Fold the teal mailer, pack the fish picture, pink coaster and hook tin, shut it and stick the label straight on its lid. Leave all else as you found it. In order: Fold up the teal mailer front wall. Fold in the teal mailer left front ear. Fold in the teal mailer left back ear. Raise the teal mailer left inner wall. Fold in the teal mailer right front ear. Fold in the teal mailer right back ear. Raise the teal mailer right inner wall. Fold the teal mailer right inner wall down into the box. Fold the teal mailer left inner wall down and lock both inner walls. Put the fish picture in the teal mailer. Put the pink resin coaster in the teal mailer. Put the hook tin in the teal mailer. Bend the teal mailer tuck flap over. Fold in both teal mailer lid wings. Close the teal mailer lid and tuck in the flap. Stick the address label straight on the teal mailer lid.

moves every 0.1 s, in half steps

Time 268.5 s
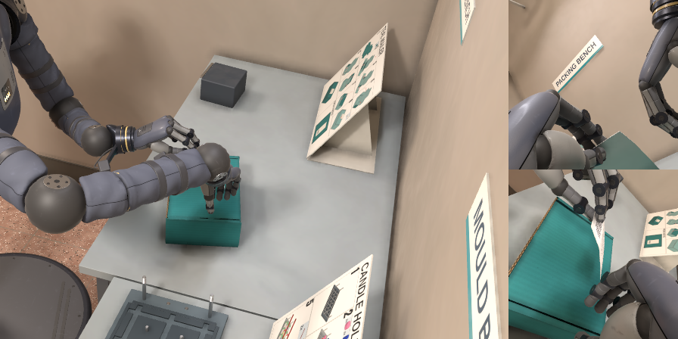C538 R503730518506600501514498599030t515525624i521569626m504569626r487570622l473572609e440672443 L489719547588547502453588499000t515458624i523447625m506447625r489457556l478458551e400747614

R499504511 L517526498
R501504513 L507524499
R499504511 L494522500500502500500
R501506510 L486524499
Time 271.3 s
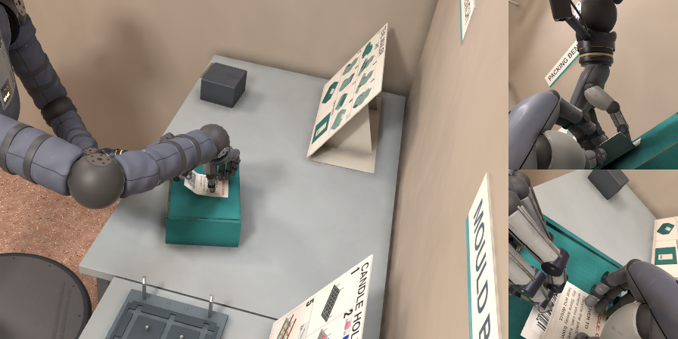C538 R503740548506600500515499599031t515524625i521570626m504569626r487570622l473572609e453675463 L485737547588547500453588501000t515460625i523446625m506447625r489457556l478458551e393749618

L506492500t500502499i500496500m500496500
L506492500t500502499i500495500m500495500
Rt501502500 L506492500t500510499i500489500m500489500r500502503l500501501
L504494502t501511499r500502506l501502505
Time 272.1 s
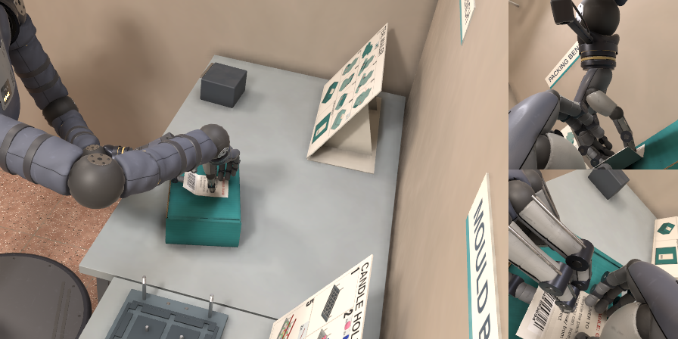C538 R503740548506600500515499599031t515524624i521570626m504569626r487570622l473572609e453675463 L486734547588547500453588501029t515478624i524434625m506434625r490459562l479461557e394749618

R499516499 Lt500498500r500500502
Rt501503500i500499500 Lt500497500r500500502
Lt500496500r500500502
Lt500496500r500500502
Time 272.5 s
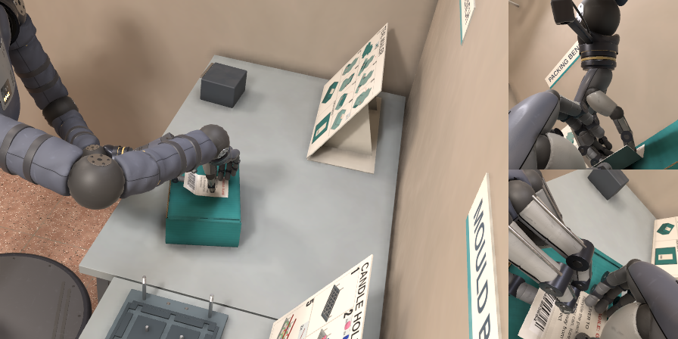C538 R503740548506600501515499599031t515523624i521569626m504569626r487570622l473572609e453675463 L486734547588547500453588501027t515476624i524434625m506434625r490459564l478461559e394749618

Rt501504500 Lt500496500
hold
hold
Lt500498500
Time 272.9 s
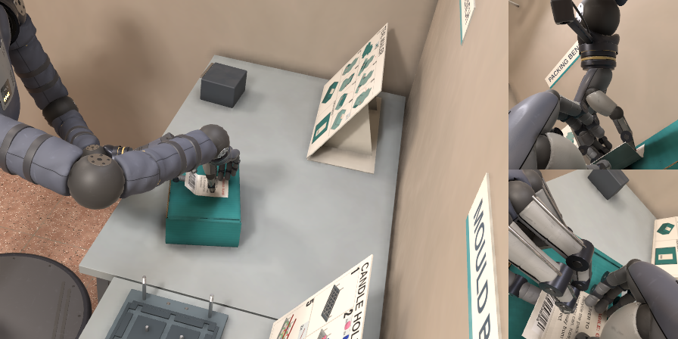C538 R503740548506600500515499599031t515524624i521569626m504569626r487570622l473572609e453675463 L486734547588547500453588501024t515473624i524434625m506434625r490459566l478461559e394749618

hold
hold
Rt501504500 L499500501
Ri501499500 L496500501t501499500
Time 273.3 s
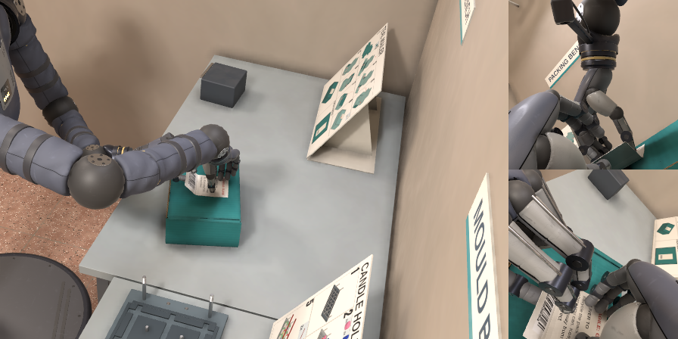C538 R503740548506600500515499599031t515524624i521569626m504569626r487570622l473572609e453675463 L486734547588547500453588501024t515473625i524434625m506434625r490459566l478461559e394749618

L494500500
L494500500
Ri500500499 L494502500t499500500
L496502501
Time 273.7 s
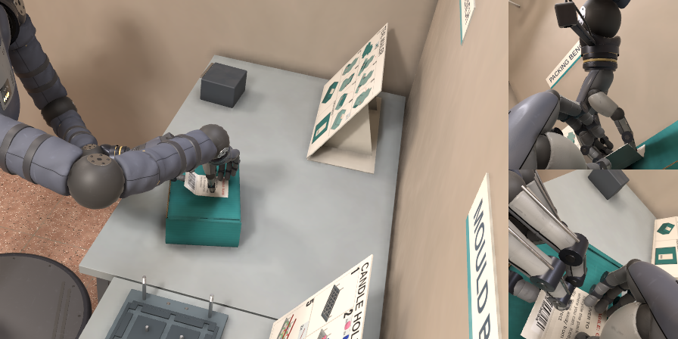C538 R502740548506600500515499599030t515524625i522568625m504569626r487570622l473572609e453675463 L485734547588547500453588501023t515472624i524434625m506434625r490459566l478461559e393749618

L496502501t500501500
Ri500501501 L496502501t500501500
Rt502504499 L496500501
L494500500
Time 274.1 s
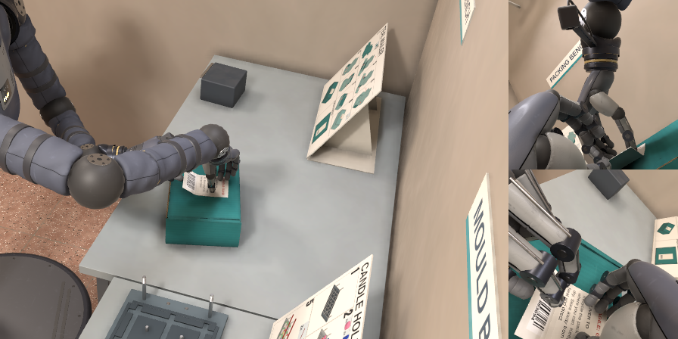C538 R502740548506600500515499599030t515524624i522569625m504569626r487570622l473572609e453675463 L483734547588547500453588501024t515473624i524434625m506434625r490459566l478461559e392749618

Ri499500500 L492500500
L490500501
L483500502
Rt502505500 L476500500
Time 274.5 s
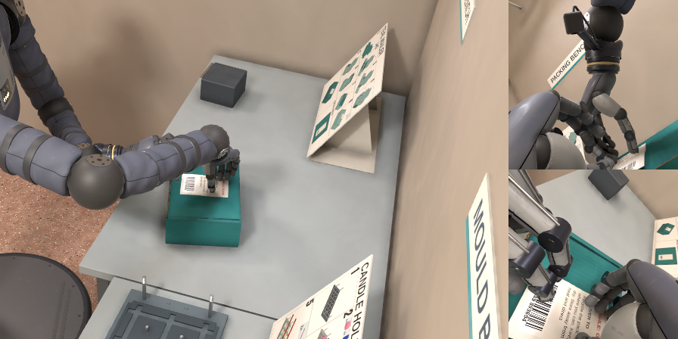C538 R502740548506600501514499599030t515524624i521569625m504569626r487570622l473572609e453675462 L480734547588547500453588501024t515473624i524434625m506434625r490459566l478461559e390750618

L482500500
hold
hold
hold
hold
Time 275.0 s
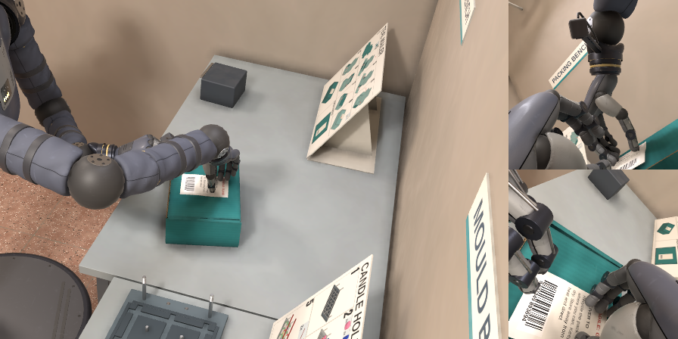C538 R502740548506600500515499599030t515524624i521569625m504569626r487570622l473572609e453675463 L478733547588547500453588501024t515473624i524434625m506434625r490459566l478461559e389750619

hold
Rt502504500i501500500 L504502499
hold
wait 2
Rt502504499 L487482530t500508500i500492500m500492500e494496529
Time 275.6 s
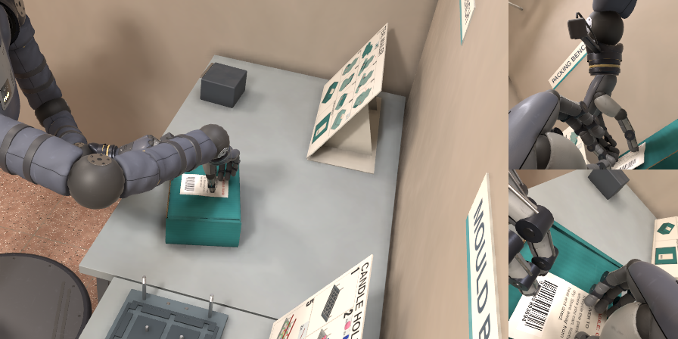C538 R503740548506600500515499599030t515524625i522569625m504569626r487570622l473572609e453675463 L478733546588547500453588501024t515473624i524434625m506434625r490459566l478461559e389750618

R497516500 L475466562500500503500t500516500i500484500m500484500e484494557
R486516499t502504499i499500500 L485464586499500511500t500523500i500478500m500477500e485488570
R473516500 L506470597500500521500t500525500i500476500m500475500e496482573
R463516498501498501500 L524474602500502527500t501522499i500477499m500476500e511472579
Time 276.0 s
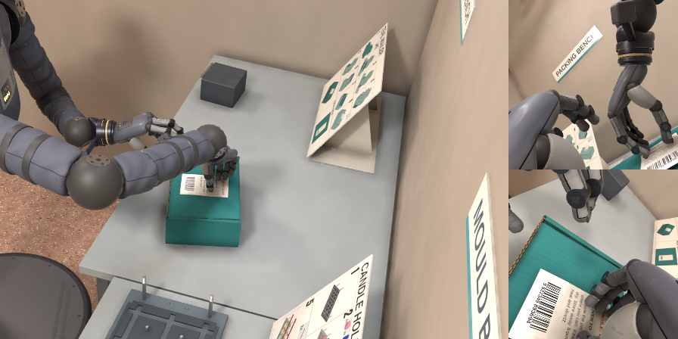C538 R501740548506600501515498599027t514527624i520569625m504569626r487570622l473572609e452675461 L475727563584554500446584501072t515497625i524409626m506409626r490459566l478461559e387748632

R459516496 L532478602500502533500t500516498e522462582
R462514496t504499501 L535480603501502534500e530450585
R462512496t503497501i501501500 L535482603501504534500e530440588
R462512496t503496501 L535482603499504535500e527432588
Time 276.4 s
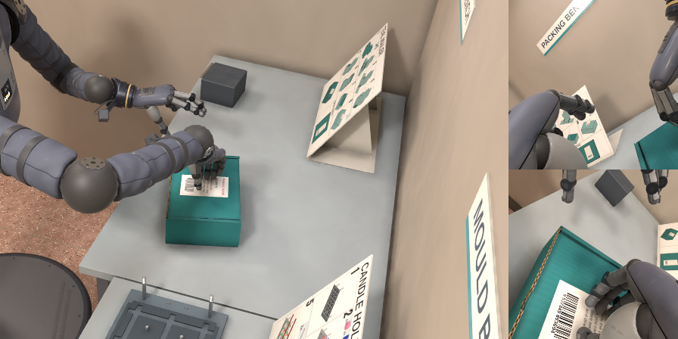C538 R493741548506600502514497599025t515529623i520569625m504569626r487570622l473572609e450673458 L481723585569572499428569503096t515512623i524395624m506394626r490459566l478461559e392738651

R462512496t502495502 L533482597500502533500e522430579
R463512495499498501500t503494502i501500501 L521488559499500520500e513454547
R463508495t503494502 L507498520500500508500
R476496494t504493501
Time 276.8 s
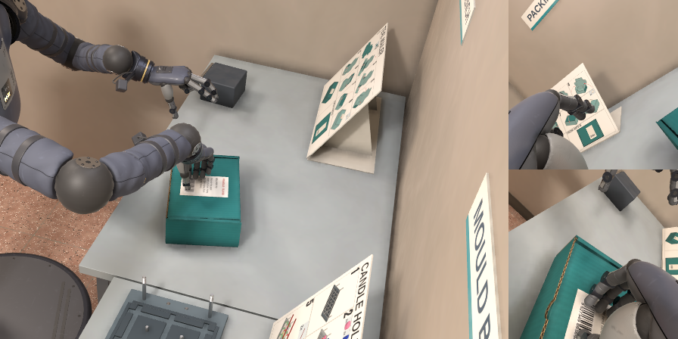C538 R487741548506600501513498599028t514527624i521569626m504569626r487570622l473572609e449672455 L485721598557582497418557504096t515513623i524395624m506394625r490459566l478461559e395728662

R489482497t504494501
R499480499t501497500i499500499
Rt498501499
Rt497503499
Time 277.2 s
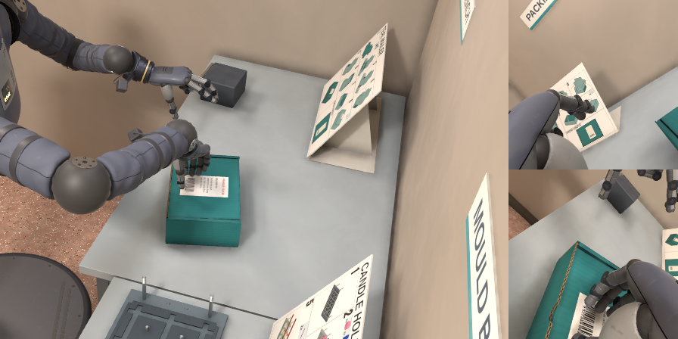C538 R485738548506600501513498599032t517522625i521569625m504569626r487570622l473572609e448670454 L485721598557582498418557504096t515513623i524395624m506394625r490459566l478461559e395728661

hold
R500500500
hold
L497500500
hold
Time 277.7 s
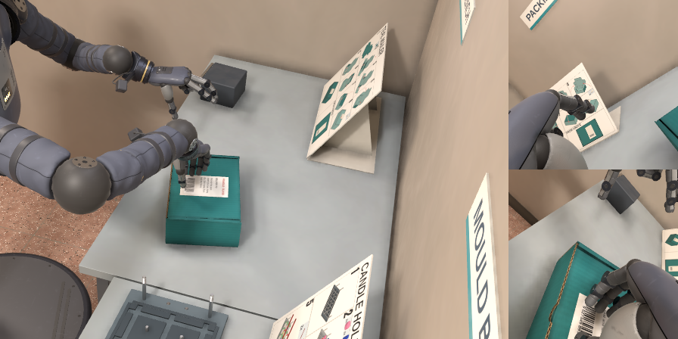C538 R485738548506600501513498599030t515524624i521569625m504569626r487570622l473572609e448670454 L485721598557582498418557504096t515513623i524395624m506394625r490459566l478461559e395728661

hold
hold
R500474497t500491500i500509500m500509500r500509500l500508500
R502452490t500483500i500517500m500516500r501513500l500517500e492476488
R505450469t500476500i500523500m500518500r501520500l500521497e482474473
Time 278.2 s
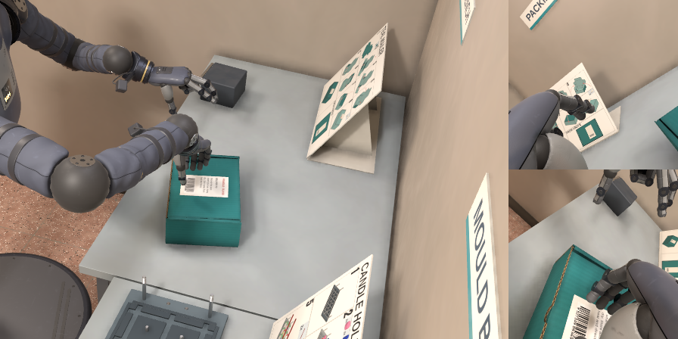C538 R485733547506600501513498599047t515516624i521578625m504578626r487578622l473582610e447668453 L485721598557582498418557504096t515513623i524395624m506394625r490459566l478461559e395728661

R509466447t500477500i500525500m500522500r500522500l500519494e474490462
R514478434t500481498i500518499m500522499r500523499l500514494e469502456 L499500499
R515482430t500488498i500509498m500515499e467502457
R513486430i500503499l499505497e467504460
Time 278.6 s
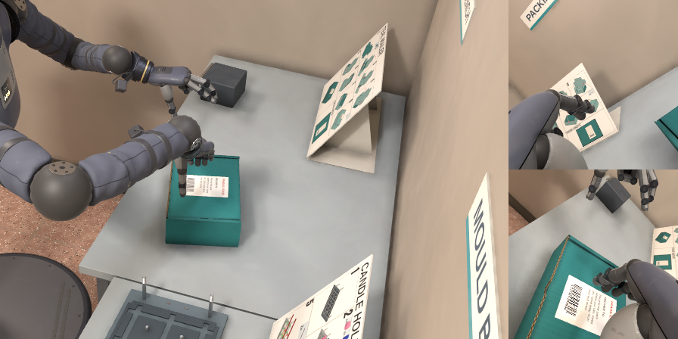C538 R488727534506600501513498599096t515490623i521603625m504605625r488605622l473602603e441667444 L485721598557582498418557504096t515513623i524395624m506394625r490459566l478461559e394727661

R514482431e467502463
R514484431e467498465
R513484430l500501500e472502471
R514484429e469498471
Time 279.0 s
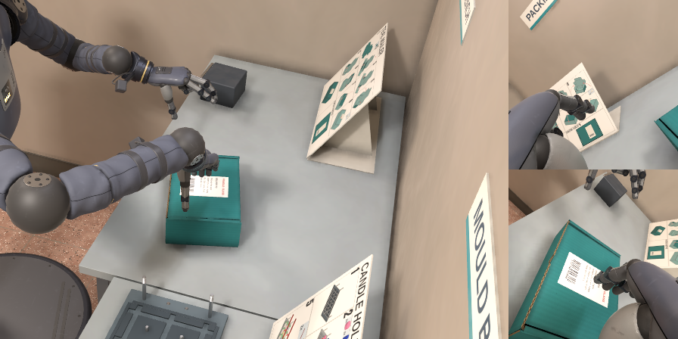C538 R491723519506600501513498599096t515488623i521606624m504606625r488607621l472604602e434667437 L485721598557582498418557504096t515513623i524395624m506394625r490459566l478461559e395728661

R514484429
R513484430
R514482437
R508490461
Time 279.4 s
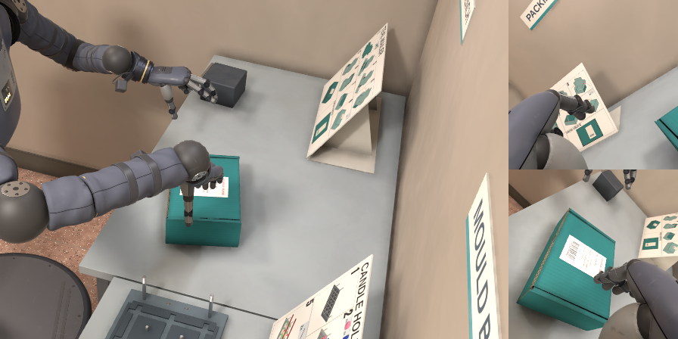C538 R493720505506600501513498599096t515487623i521606624m504606625r488607621l472605602e428668432 L485721598557582498418557504096t515513623i524395624m506394625r490459566l478461559e395728661

hold
R500500500
hold
hold
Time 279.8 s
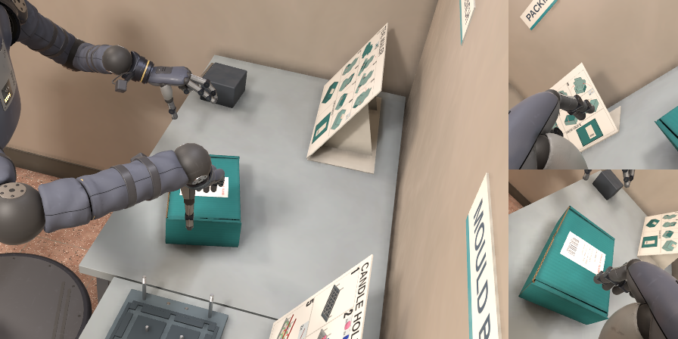C538 R494720503506600501513498599096t515487623i521606624m504606625r488607621l472605602e428668431 L485721598557582498418557504096t515513623i524395624m506394625r490459566l478461559e395728661

hold
hold
hold
hold
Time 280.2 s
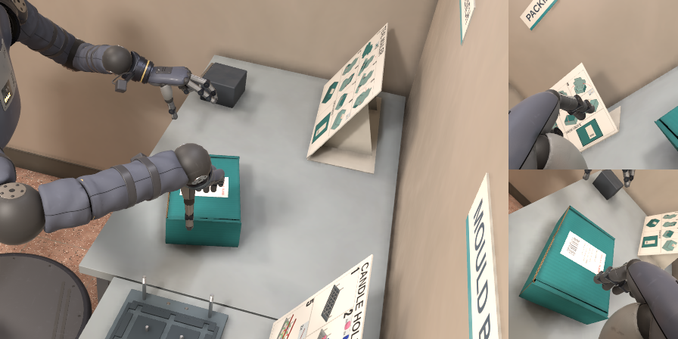C538 R494720503506600501513498599096t515487623i521606624m504606625r488607621l472605602e428668431 L485721598557582498418557504096t515513623i524395624m506394625r490459566l478461559e395728661

hold
hold
hold
hold
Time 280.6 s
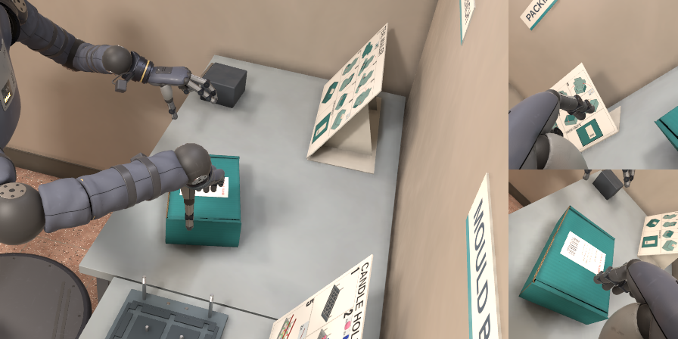C538 R494720503506600501513498599096t515487623i521606624m504606625r488607621l472605602e428668431 L485721598557582498418557504096t515513623i524395624m506394625r490459566l478461559e395728661

done
